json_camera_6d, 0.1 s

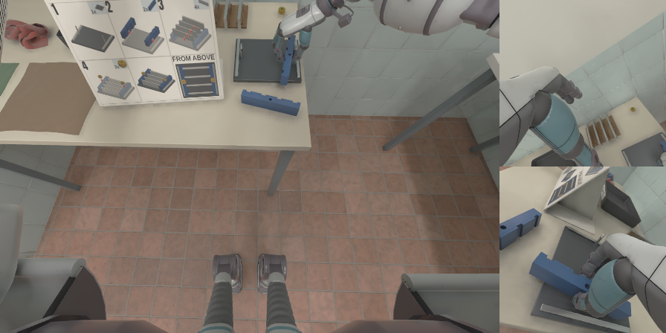R 137 -380 687, 0 37 93, -98 -19 8, 19, tips 22 40 153, 30 80 155, 6 80 155. L -1 -649 215, 0 36 93, 0 93 -36, 119, tips 22 14 152, 30 -130 154, 6 -130 154. Base. Head 0 69. Camera 553, 0 -36 -93
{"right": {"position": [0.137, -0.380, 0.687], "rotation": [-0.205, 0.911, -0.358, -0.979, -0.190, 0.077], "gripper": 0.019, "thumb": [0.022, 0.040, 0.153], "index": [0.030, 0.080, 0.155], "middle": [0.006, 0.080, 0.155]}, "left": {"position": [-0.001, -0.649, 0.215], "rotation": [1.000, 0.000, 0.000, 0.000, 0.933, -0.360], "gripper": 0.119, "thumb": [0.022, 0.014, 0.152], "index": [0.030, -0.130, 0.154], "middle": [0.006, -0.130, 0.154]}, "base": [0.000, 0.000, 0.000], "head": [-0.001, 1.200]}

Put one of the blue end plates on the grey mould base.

{"right": {"position": [0.137, -0.384, 0.675], "rotation": [-0.205, 0.911, -0.357, -0.979, -0.190, 0.077], "gripper": 0.004, "thumb": [0.024, 0.066, 0.144], "index": [0.030, 0.062, 0.149], "middle": [0.007, 0.070, 0.151]}, "left": {"position": [-0.001, -0.647, 0.214], "rotation": [1.000, 0.000, 0.000, 0.000, 0.933, -0.359], "gripper": 0.119, "thumb": [0.022, 0.014, 0.152], "index": [0.030, -0.130, 0.154], "middle": [0.006, -0.130, 0.154]}, "base": [0.000, 0.000, 0.000], "head": [-0.001, 1.200]}
